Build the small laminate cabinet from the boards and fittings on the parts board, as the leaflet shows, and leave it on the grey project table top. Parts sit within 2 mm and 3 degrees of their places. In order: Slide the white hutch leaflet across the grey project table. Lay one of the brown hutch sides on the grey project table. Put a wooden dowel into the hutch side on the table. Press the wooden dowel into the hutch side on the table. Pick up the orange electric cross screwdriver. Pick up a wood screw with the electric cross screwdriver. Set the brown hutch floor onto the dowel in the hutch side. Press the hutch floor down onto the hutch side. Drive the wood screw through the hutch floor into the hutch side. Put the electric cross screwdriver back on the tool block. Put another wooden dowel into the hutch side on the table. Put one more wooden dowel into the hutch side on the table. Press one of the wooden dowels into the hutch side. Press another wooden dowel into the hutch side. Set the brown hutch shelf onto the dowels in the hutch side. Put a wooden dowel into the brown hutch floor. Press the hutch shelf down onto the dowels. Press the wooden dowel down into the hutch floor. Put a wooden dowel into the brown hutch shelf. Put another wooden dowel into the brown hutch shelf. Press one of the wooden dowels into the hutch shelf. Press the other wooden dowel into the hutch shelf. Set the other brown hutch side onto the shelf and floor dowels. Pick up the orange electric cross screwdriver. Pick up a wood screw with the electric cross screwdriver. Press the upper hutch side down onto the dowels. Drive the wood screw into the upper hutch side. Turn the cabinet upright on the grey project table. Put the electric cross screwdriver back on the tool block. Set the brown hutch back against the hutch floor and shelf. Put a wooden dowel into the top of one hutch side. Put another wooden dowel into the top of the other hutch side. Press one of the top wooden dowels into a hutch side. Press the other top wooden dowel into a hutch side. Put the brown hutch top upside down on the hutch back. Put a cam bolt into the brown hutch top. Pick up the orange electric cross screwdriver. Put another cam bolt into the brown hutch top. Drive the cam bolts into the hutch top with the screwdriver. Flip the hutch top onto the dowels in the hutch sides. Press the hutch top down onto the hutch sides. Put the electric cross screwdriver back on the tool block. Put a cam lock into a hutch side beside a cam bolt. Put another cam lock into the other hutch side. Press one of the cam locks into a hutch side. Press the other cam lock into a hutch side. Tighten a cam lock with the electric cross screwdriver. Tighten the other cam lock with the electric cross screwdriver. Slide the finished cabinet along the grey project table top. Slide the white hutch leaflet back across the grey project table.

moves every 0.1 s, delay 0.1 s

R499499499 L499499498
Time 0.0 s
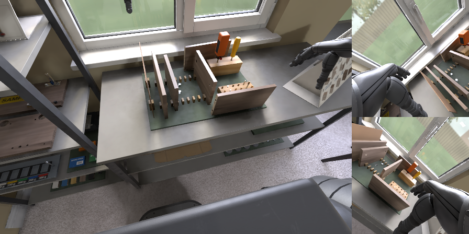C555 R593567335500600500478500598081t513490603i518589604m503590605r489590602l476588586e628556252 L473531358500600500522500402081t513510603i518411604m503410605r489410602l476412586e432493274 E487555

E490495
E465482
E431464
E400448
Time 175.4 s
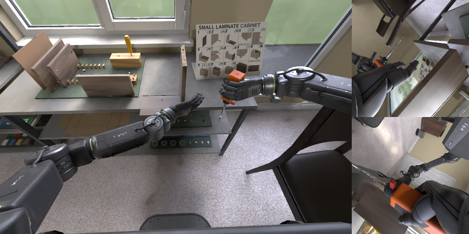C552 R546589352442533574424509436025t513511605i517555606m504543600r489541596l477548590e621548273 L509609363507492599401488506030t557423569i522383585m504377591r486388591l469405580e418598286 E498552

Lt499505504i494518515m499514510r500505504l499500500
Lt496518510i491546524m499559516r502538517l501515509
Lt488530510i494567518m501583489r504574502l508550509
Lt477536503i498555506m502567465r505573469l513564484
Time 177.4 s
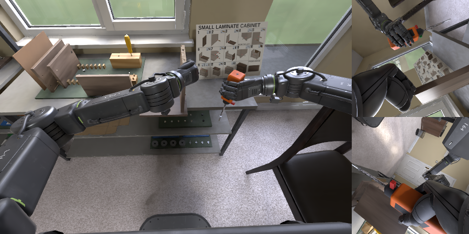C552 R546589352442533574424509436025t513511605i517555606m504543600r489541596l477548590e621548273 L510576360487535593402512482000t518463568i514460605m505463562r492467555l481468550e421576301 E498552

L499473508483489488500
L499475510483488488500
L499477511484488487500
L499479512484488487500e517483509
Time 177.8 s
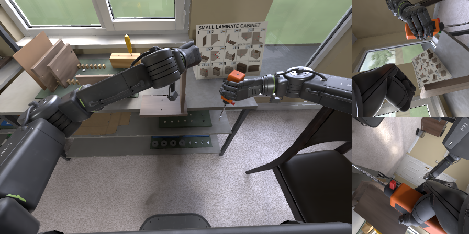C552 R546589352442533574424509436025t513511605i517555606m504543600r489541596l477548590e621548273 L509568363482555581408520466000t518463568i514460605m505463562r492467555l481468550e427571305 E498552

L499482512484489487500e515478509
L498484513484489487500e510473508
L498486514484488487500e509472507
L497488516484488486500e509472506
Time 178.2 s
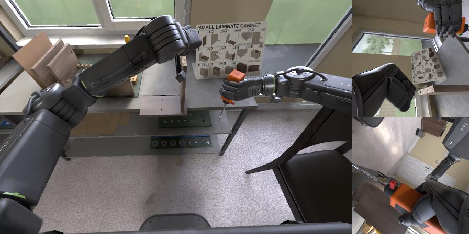C552 R546589352442533574424509436025t513511605i517555606m504543600r489541596l477548590e621548273 L510562367481572567417524450000t518463568i514460605m505463562r492467555l481468550e432565307 E498552

L498490517485488486500e507475504
L498492519485489486500e507477503
L497495520485489486500e509480503
L496497521485489485500e509481503
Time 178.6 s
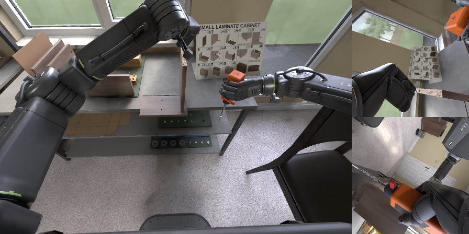C552 R546589352442533574424509436025t513511605i517555606m504543600r489541596l477548590e621548273 L509559373486586550429526435000t518463568i514460605m505463562r492467555l481468550e435556309 E498552

L497502523485489485500e509484502
L496509527486490484500e511491502
L496516530487491485500
L496522530488492486500
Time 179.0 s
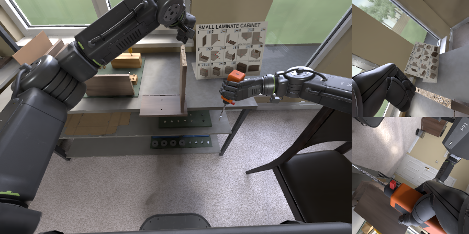C552 R546589352442533574424509436025t513511605i517555606m504543600r489541596l477548590e621548273 L509561380496595532442523422000t518463568i514460605m505463562r492467555l481468550e438550310 E498552

L496524526491493489500
L497521520493495492500
L497514513496497495500
L498507507498498497500
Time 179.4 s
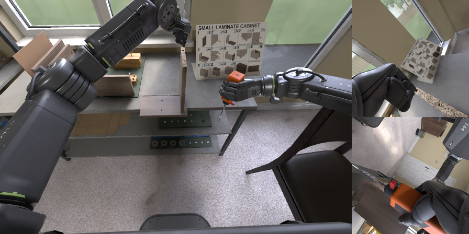C553 R546590352442533574424509436025t513511605i517555606m504543600r489541596l477548590e621548273 L508568389507598519452520415000t518463568i514460605m505463562r492467555l481468550e443553310 E498552

hold
L499501500
hold
hold
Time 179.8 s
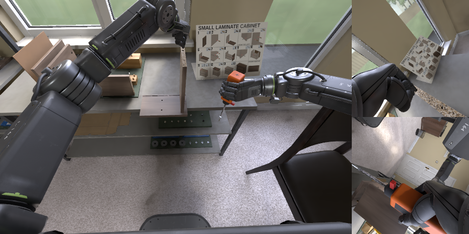C552 R546590352442533574424509436025t513511605i517555606m504543600r489541596l477548590e621548273 L508570392509598517454520413000t518463568i514460605m505463562r492467555l481468550e445553310 E498552

hold
L499504497501501499500
L499508497
L499512497
L499513498
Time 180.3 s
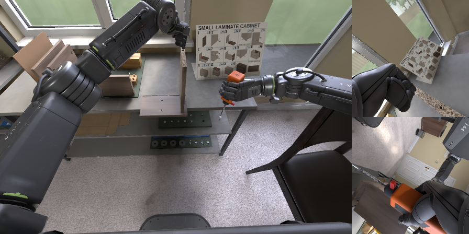C552 R546590352442533574424509436025t513511605i517555606m504543600r489541596l477548590e621548273 L509572391510598518453521414000t518463568i514460605m505463562r492467555l481468550e444555310 E498552

L499513498
L499513498
L498515498
L498517499
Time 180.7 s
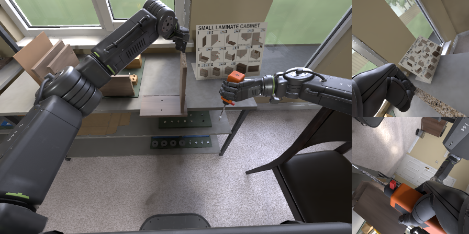C552 R546590352442533574424509436025t513511605i517555606m504543600r489541596l477548590e621548273 L509575391510598519453521414000t518463568i514459605m505463562r492467555l481468550e443557310 E498552

L499520500
L499522500i501504499
L499525500
L499526501i501506498
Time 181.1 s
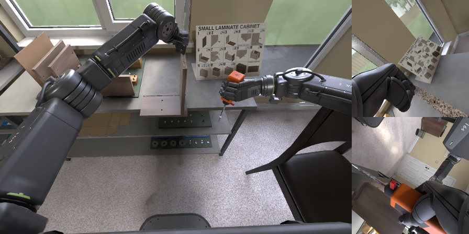C552 R546590353442533574424510436025t513511605i517555606m504543600r489541596l477548590e621548274 L509577392511597520454523414000t518463568i514456606m505463562r492467555l481468550e443559311 E498552

L499525501
hold
hold
Li502511497
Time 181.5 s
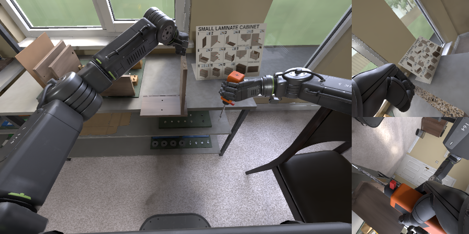C552 R546589353442533574424510436025t513511605i517555606m504543600r489541596l477548590e621549276 L509578393512597521454524415000t518463568i513453606m505463562r492467555l481468550e443560312 E498552

Li502512496
Li502510497
Li502511496
Li502511496
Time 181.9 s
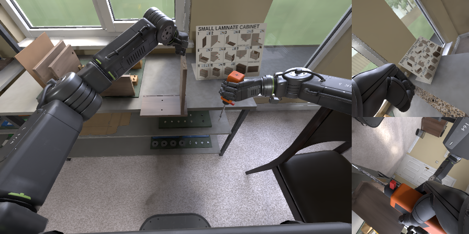C552 R546589353442533574424510436025t513511605i517555606m504543600r489541596l477548590e621548275 L509578393512597522454525415000t518463568i514455606m505463562r492467555l481468550e443560311 E498552

Li502512496
hold
L499517500i502512496
L499504500
L500493500i502513495
L500484500i502513495
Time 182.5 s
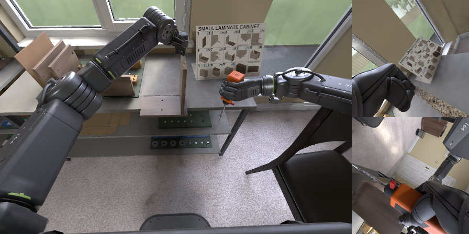C552 R546589353442533574424510436025t513511605i517555606m504543600r489541596l477548590e621548275 L509578392512597521454524414000t518463568i514457605m505463562r492467555l481468550e443560311 E498552

L499479499i502509496
L498477496i500498501
L498483496i499494502
L499491497i499494502
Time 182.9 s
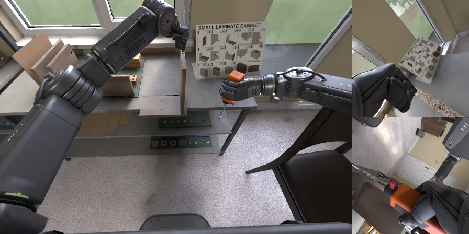C553 R545589352442533574424509436025t513511605i517555606m504543600r489541596l477548590e621548273 L509573391510598518453521414000t518464568i516466602m505463562r492467555l481468550e444556310 E498552

hold
Li499496501
Li499497501
hold
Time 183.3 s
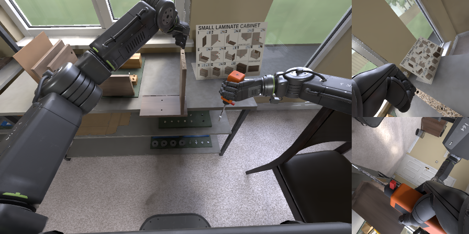C553 R546589352442533574424509436025t513511605i517555606m504543600r489541596l477548590e621548273 L509571391510598518453521414000t518464568i515462604m505463562r492467555l481468550e444555310 E498552

Li500499501
hold
Li500499500
hold
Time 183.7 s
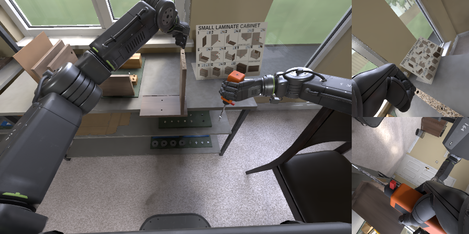C552 R546589352442533574424509436025t513511605i517555606m504543600r489541596l477548590e621548273 L509571391510598518453521414000t518463568i515461604m505463562r492467555l481468550e444555310 E498552

Lt500499502i499496502m500500501
Lt499501515i499485504m500499510r500501504l500500501
Lt497516532i500469503m499488529r499499521l501502512
Lt496536533i502462500m498469538r498477542l499491533
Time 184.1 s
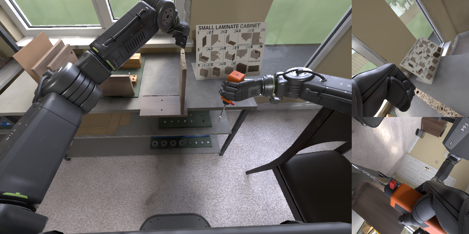C552 R546589352442533574424509436025t513511605i517555606m504543600r489541596l477548590e621548273 L509571391510598518453521414000t518463572i514455606m505464566r492467556l481468550e444555310 E498552

Lt496544520i504467497m499452530r498453541l496463539
Li503479496m500465514r499447522l494447523
Lt499516498m500478501r500469504l496456502
Lm500490499r500485498l500481495
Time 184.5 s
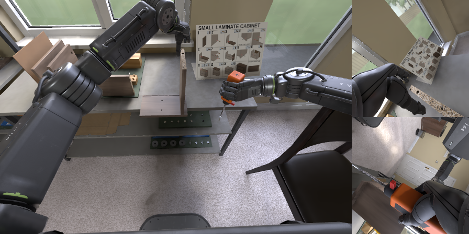C552 R546590352442533574424509436025t513511605i517555606m504543600r489541596l477548590e621548273 L509571391510598518453521414075t513505605i517414605m504421606r490426604l478435593e444555310 E498552

Lr500494499l500491496
hold
R505500490 L499498495503502502500t500495501i500505501m500507500r500506500l500502501e497497501
R516503476 L499496490508505506500t500489501i500511501m500512500r500512500l501508504
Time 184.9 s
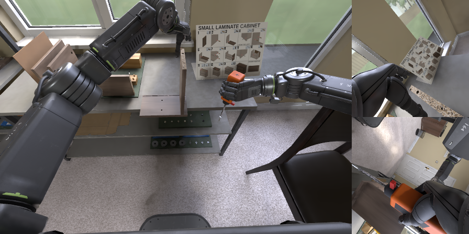C552 R546590352442533574424509436025t513511605i517555606m504543600r489541596l477548590e621548273 L509571391510598518453521414081t513510603i517411604m504411605r490411602l476413586e444555310 E498552

R526506462 L500494484512508510500t500487501i500513501m500512500r500511500
R532507453 L501493480514510512500t500488500i500511500m500512500r500511500l500506503
R533507451 L501494479515510512500t500489500i500511500m500512500r500511500l500509502
R533508451 L501495480515511512500t500499500i500499500m500501500r500506500
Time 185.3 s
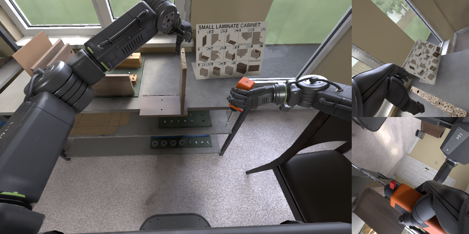C553 R553591342442533575423509436025t513511605i517555606m504543600r489541596l477548590e626550262 L509568388503596529445526420059t513497605i517425606m504425605r490424602l477421590e440554310 E498552

R533508452 L500495481515511512500t500484498i500507499m500504499r500505500l500508500
R533508452 L500494481515511513500t500498500i501502500m500503500r500502500l500502500
R528507459 L500494480516511513500t500497500i500504500m500505500r500503500l500503500
R517504474 L500494480516510513500t500490499i500507500m500503500
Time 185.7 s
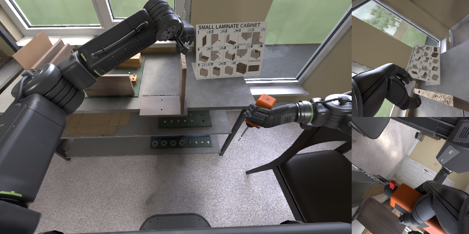C552 R564594327442533575423509436025t513511605i517555606m504543600r489541596l477548590e630553243 L509567383494589545432530433040t513485604i517432605m504432605r490432602l477431591e434555309 E498552

L500495481515510513500t502470491i500516497m500507498
L500495482515510512500t500502500i500500499m499500500
L500495482515511512500i500494501m500498501
L500495481515511512500m500497501
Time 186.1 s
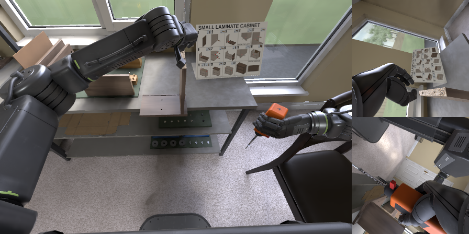C552 R568595321442533574424509436025t513511605i517555606m504543600r489541596l477548590e630554236 L509565377488578562421530447017t514469601i518442604m503437604r490434602l477432592e429555308 E498552

L499495480515511513500
L499495480515511513500
L499495481515510513500e487493496
L499495482516510513500
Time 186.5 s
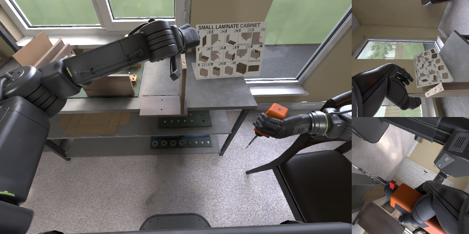C552 R568595321442533574424509436025t513511605i517555606m504543600r489541596l477548590e630554236 L509563372487563576411526463039t513486604i518434606m503434605r490434602l477432592e424554307 E498552

L499495482516510513500
L499495481515511513500
L499495481515511513500
L499495481515511512500
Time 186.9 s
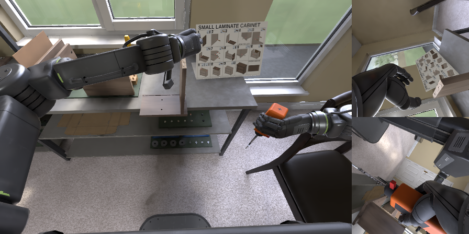C552 R568595321442533574424509436025t513511605i517555606m504543600r489541596l477548590e630554236 L510560366488546588404517478039t513486604i518434606m503434605r490434602l477432592e420552305 E498552

L499495483515510512500
L499496485513509510500
L499497488511507509500
L498497491508505506500
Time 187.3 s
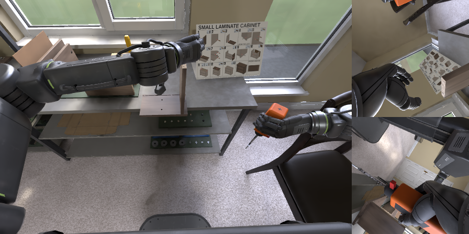C552 R569595321442533574424509436025t513511605i517555606m504543600r489541596l477548590e630554236 L510558361494529596401506492040t513486604i518434606m503434605r490434602l477432592e416551304 E498552

L499498493505503504500
L499498495503502502500
hold
hold
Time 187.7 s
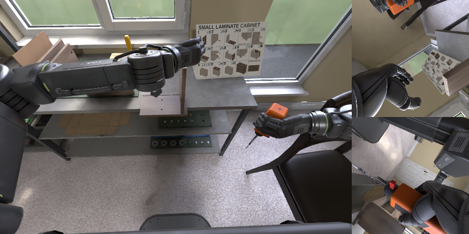C552 R569595321442533574424509436025t513511605i517555606m504543600r489541596l477548590e630554236 L510558359497522598400500497040t513486604i518434606m503434605r490434602l477432592e415551303 E498552

hold
B500501500
B502508500
B505522500
B509537500
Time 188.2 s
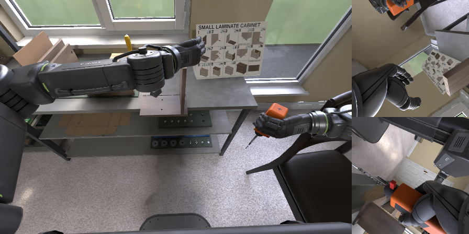C552 R568595321442533574424509436025t513511605i517555606m504543600r489541596l477548590e629554236 L510557359497521598400500497040t513486604i518434606m503434605r490434602l477432592e413551303 E498552

B511549500
L493500500 B513556500
B513557500
B512552500
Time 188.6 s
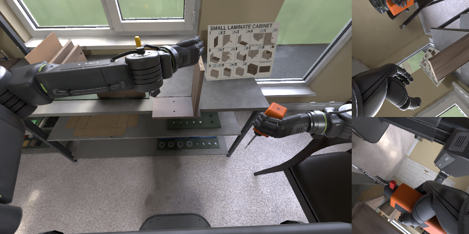C552 R568595321442533574424510436025t513511605i517555606m504543600r489541596l477548590e630554236 L509558359497521598400501497040t513486604i518434606m503434605r490434602l477432592e414551303 E498552

B510543500
B507530500
B503514500
hold
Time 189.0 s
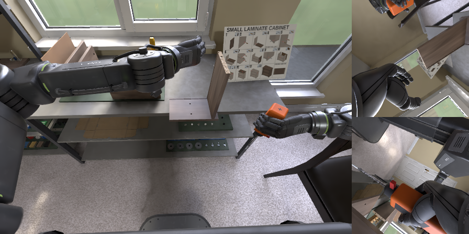C552 R569594321442533574424510436025t513511605i517555606m504543600r489541596l477548590e632554236 L510558359497521598400501497040t513486604i518434606m503434605r490434602l477432592e416550303 E498552

L505499498500500501500
hold
hold
hold
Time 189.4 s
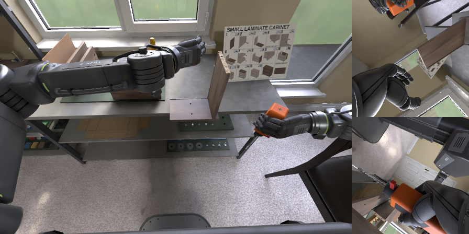C552 R568595321442533574424509436025t513511605i517555606m504543600r489541596l477548590e629554236 L510558359497521598400500497040t513486604i518434606m503434605r490434602l477432592e414550303 E498552

hold
hold
R501499498
hold
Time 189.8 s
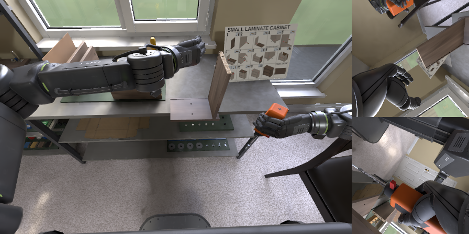C552 R569595321442533574424509436025t513511605i517555606m504543600r489541596l477548590e631554236 L510558359497521598400500497040t513486604i518434606m503434605r490434602l477432592e415550303 E498552

hold
hold
R499499499 L499500499
R499502499e500503501 L499503499e501504500
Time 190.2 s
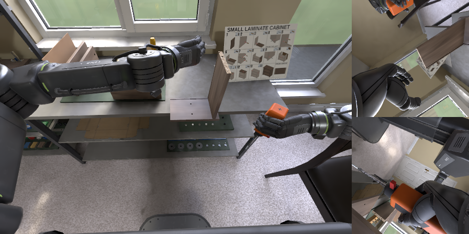C552 R569595321442533574424509436025t513511605i517555606m504543600r489541596l477548590e630554236 L510558359497521598400500497040t513486604i518434606m503434605r490434602l477432592e414550303 E498552

R499507499e500508501 L499507499e501508500
R499512499e500514501 L499513498e500514500
R499517499e500519501 L499518498e500519500
R499522499e500522501 L499523498e501524500
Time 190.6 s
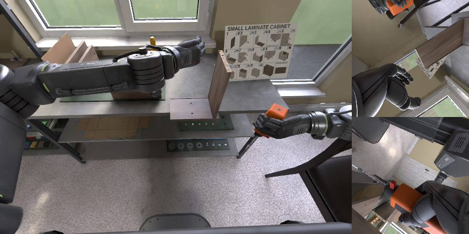C552 R569595321442533574424509436025t513511605i517555606m504543600r489541596l477548590e630554236 L510558359497521598400500497040t513486604i518434606m503434605r490434602l477432592e414551303 E498552

R499528498e500523503 L499528499e500528500
R499527499e500523503 L499527499e500527500
R499525499e500523502 L499526499e500526500
R499521499e500523501 L499522499e500523500
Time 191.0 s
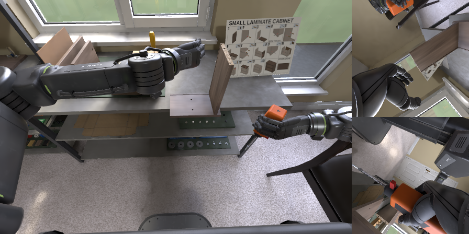C552 R569597321442533574424509436025t513511605i517555606m504543600r489541596l477548590e630554236 L510560359497521598400500497040t513486604i518434606m503434605r490434602l477432592e415552303 E498552

R499520498e500522501 L499521499e500522500
R499520498e500521501 L499521498e500522500
R499519499e500520501 L499520498e500521500
R499518499e500520501 L499519499e500520500
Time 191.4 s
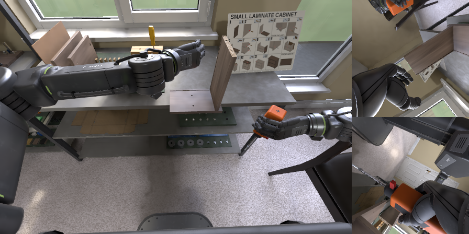C552 R569597321442533574424509436025t513511605i517555606m504543600r489541596l477548590e630555236 L510560359497521598400500497040t513486604i518434606m503434605r490434602l477432592e415552303 E498552

R500517499e500519501 L498518499e500519500
R500518499e500519501 L499518499e500519500
R499518499e500519501 L499518499e500520501
R499520499e500520502 L499520499e501521500
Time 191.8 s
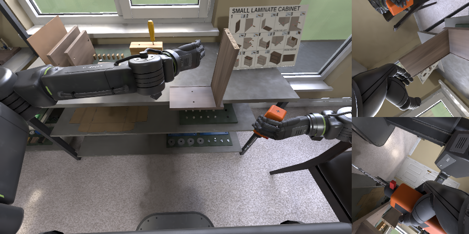C552 R569597321442533574424509436025t513511605i517555606m504543600r489541596l477548590e630555236 L510560359497521598400500497040t513486604i518434606m503434605r490434602l477432592e414552303 E498552

R499518499e500520501 L499519499e500520500
R499518499e500519501 L499519498e500520501
R499518499e500519501 L499518498e500519500
R499519498e500519501 L499518499e500520501
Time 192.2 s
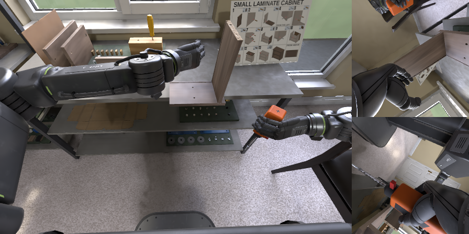C552 R569597321442533574424509436025t513511605i517555606m504543600r489541596l477548590e630555237 L510560359497521598400500497040t513486604i518434606m503434605r490434602l477432592e415552303 E498552

R499518499e500520501 L499519499e500520500
R499520499e500521501 L499521499e500522500
R499520499e500522501 L499521499e500522500
R500520499e500522500 L499520499e500521500
